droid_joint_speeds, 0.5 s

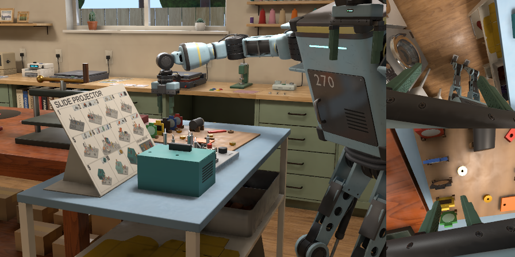R joints 95 80 -85 66 92 -80 -56, 418 -673 910, 0 1 -100, -67 75 1, 39. L joints 143 67 -86 122 -59 111 -110, 333 313 1198, 0 0 -100, 15 -99 0, 110. Torso joints 457. Base. Camera 1175 1206 1282, -42 -88 -22, -90 43 0

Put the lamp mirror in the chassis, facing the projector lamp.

[-0.01, -0.08, 0.02, -0.24, 0.03, -0.02, -0.05, 0.64, 0.00, 0.00, 0.00, 0.00, 0.00, 0.00, 0.00, 0.00, 0.000, 0.000, 0.000, 0.000]
